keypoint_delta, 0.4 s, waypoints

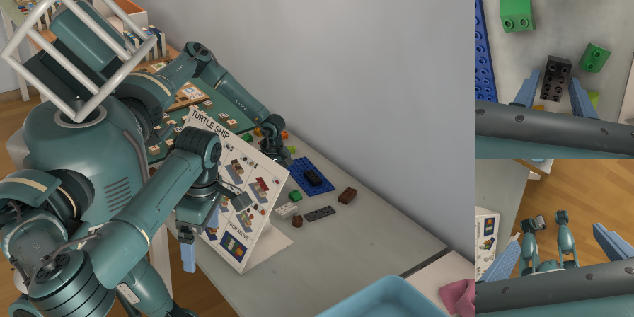R -59 683 717, 0 100 0, -30 0 -95, 110. L 113 1016 1334, 1 100 0, -95 1 -31, 44. Base. Camera 1795, 1 57 82, 100 -1 0

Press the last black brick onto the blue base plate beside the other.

R500500500 L500500500526500508475501492 B500500500
